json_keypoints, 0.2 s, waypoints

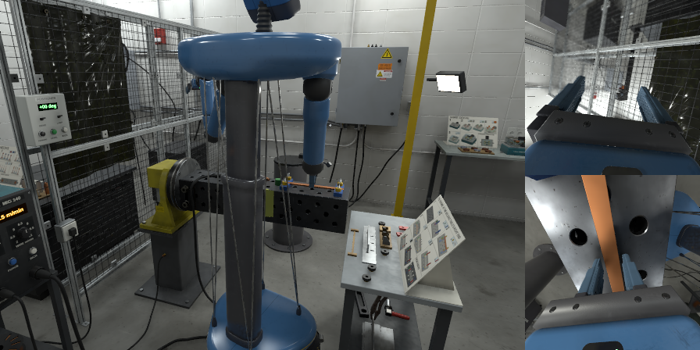R 481 -54 177, 0 0 -100, -97 -24 0, 36. L 346 677 670, 46 78 -42, -86 50 0, 94. Base. Camera -1107 -709 791, 81 50 -31, 53 -85 1
{"right": {"points": [480.6, -54.5, 297.2, 508.0, -47.6, 177.3, 453.8, -61.2, 177.1]}, "left": {"points": [290.7, 582.7, 720.2, 296.5, 705.3, 669.4, 394.9, 647.8, 669.7]}, "base": [0.0, 0.0, 0.000]}

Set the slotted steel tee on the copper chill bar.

{"right": {"points": [480.6, -54.8, 301.4, 507.8, -48.4, 181.4, 453.6, -61.4, 181.3]}, "left": {"points": [291.1, 582.8, 720.6, 296.8, 705.4, 669.8, 395.3, 647.9, 670.1]}, "base": [0.0, 0.3, -0.001]}
